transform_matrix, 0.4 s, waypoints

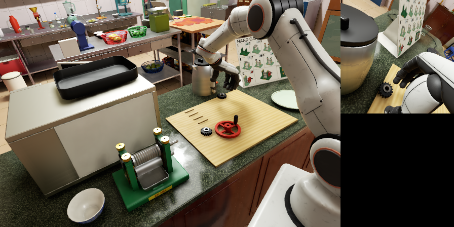R 620 -493 88, 8 -2 -100, -30 -95 -1, 60, tips 21 26 177, 30 107 178, 5 107 178, -18 108 173, -39 111 155. Base. Camera 124 412 626, 58 -59 -56, -75 -66 -9
matrix: 0.950 -0.301 0.081 0.620 -0.301 -0.954 -0.017 -0.493 0.082 -0.008 -0.997 0.088; gripper: 0.060; thumb: 0.021 0.026 0.177; index: 0.030 0.107 0.178; middle: 0.005 0.107 0.178; ring: -0.018 0.108 0.173; little: -0.039 0.111 0.155
base: 0.000 0.000 0.000

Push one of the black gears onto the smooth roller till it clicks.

matrix: 0.956 -0.276 0.098 0.632 -0.275 -0.961 -0.027 -0.528 0.102 -0.002 -0.995 0.066; thumb: 0.021 0.025 0.177
